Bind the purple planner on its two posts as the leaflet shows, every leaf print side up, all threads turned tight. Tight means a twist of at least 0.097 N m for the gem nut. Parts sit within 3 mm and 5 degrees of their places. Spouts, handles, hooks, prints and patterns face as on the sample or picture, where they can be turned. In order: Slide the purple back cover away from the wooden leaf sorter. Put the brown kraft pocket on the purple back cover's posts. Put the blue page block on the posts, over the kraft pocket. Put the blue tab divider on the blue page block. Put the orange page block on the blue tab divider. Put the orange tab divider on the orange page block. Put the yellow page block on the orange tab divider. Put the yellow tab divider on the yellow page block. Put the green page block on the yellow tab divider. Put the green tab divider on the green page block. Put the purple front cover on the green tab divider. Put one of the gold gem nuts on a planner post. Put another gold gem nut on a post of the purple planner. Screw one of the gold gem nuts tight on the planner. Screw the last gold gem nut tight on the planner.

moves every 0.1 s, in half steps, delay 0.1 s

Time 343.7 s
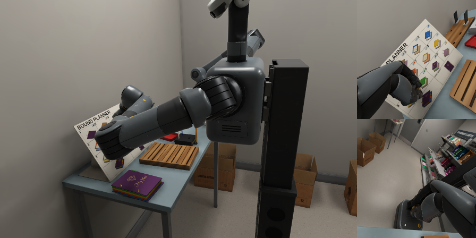C520 R544607578500600500574500433005t517536624i524557624m506559625r486543556e590515564 L430607509500600500573500432006t517466623i524444624m506443624r486458556e450568400

R500512500
hold
hold
hold
hold
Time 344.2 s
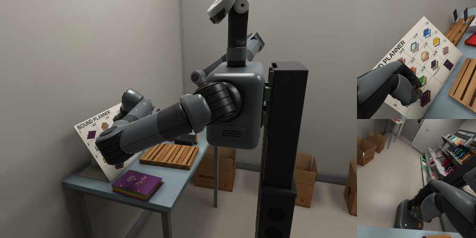C520 R544610579500600500574500433005t517536624i524557624m506559625r486543556e590518564 L430610509500600500573500432006t517466623i524444624m506443624r486458556e450571400

hold
L498502498
L497506492502498500500
L492510483504496502500e510520483
L486514475504496502500e515530475
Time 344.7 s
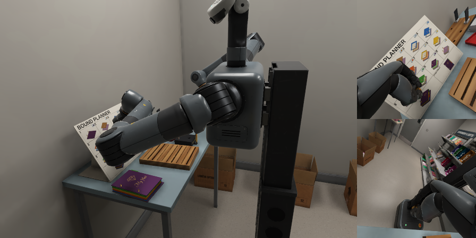C520 R544610579500600500574500433005t517536624i524557624m506559625r486543556e590518564 L430610508500600501574501433006t517466623i524444624m506443624r486458556e450571399

L481520466506494503500e519536468
L478526456508490503500e526540456
L475528443508488503500e533544447
L473530431508488505500e540546438
L474532421509488507500e549544431
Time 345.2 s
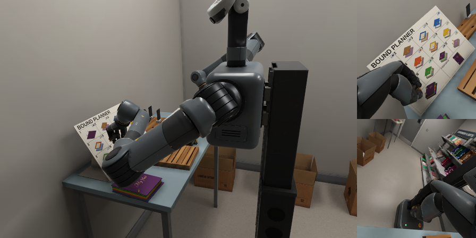C520 R544610579500600500574500433005t517536624i524557624m506559625r486543556e590518564 L423617496497600507579507439006t517466623i524444624m506443624r486458556e457581389

L475532411510488505500e558540425
Rt502517494i499492497m500487494 L477532403510486505500e568536422
L484532400509486507500e574530423
L490530397507488507500e578522423
L496526395507490507500e582512424
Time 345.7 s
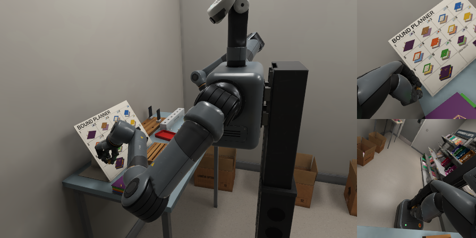C520 R544610578500600500574500433005t517536624i524557624m506558625r486543556e590518564 L417625472490598516585517451006t517466623i524444624m506443624r486458556e473591369

L502522400507492507500e584502428
L508520404507494507500e581492434
L513516409507496507500e581486438
L518512417508498505500e576480445
L521508428506500505500
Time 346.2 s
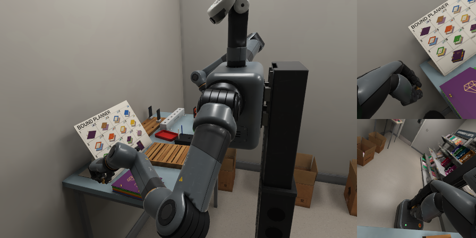C520 R544610578500600500574500433005t517536624i524557624m506558625r486543556e590519564 L418630446483596523587526457006t517466623i524444624m506443624r486458556e495591349

L522504440506500505500
L521504448506502505500
L520502456t501486496i499511496
L519502466504502502500
L515500473504502502500
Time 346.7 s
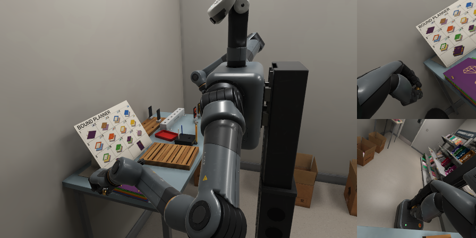C520 R544610578500600500574500433005t517536624i524557624m506558625r486543556e590519564 L424631431480594527585531458006t516467623i524445624m506443624r486458556e511584339

L512500481502502502500t503484495i499508496
L507500491
L502500496
hold
hold
hold
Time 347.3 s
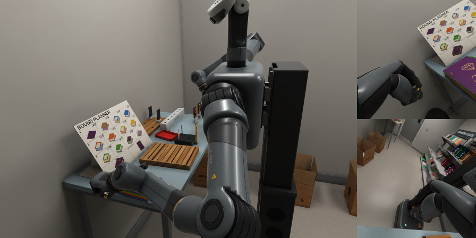C520 R544610578500600500574500433005t517536624i524557624m506558625r486543556e590519564 L426631427479593529584532457006t516467623i524446623m506444624r486458556e516581337

hold
hold
L502500502
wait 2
R498498498
R491494491498502502500 L504506500504500502500
R480490480496502504500 L508514501508498505500
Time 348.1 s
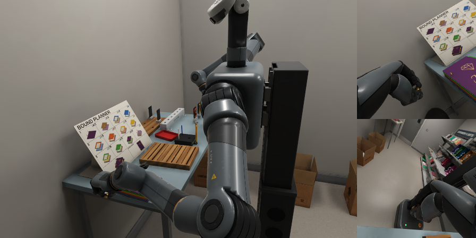C520 R544610578500600500574500433005t517536624i524557624m506558625r486543556e590519564 L426631428479593529584533457006t516467623i524446623m506444624r486458556e516581337

R464484460493504505500 L514522499511494507500
R445480442491508507500t500518494 L518528500513492507500
R434480433489510507500 L516526500511494507500
R427484428487510505500 L512520501507496507500
R423490424487510505500 L504514502
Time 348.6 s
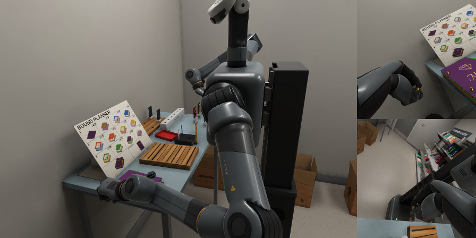C520 R531605564494600493570499428005t516535624i524556624m506558625r486543556e588519566 L430637428471588537584542465006t516467623i524446623m506444624r486458556e530591343

R423494424490510503500 L500508502
R423496424490510501500 L498504500
R423498422492510501500
R425500422492512501500 Lt503483495m500507497
R425500422492512499500
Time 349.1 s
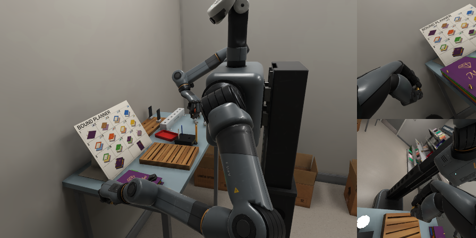C520 R510604543492599485563493422005t516535624i524556624m506558625r486543556e574524574 L430639428470588538584543466006t516467623i524446623m506444624r486458556e533594346

R423502422494510497500
R421506422496510496500e408520517 L500500500
R421508422498510496500e404520511
R421508424500510496500e407522505
R423512422500512496500e406524497
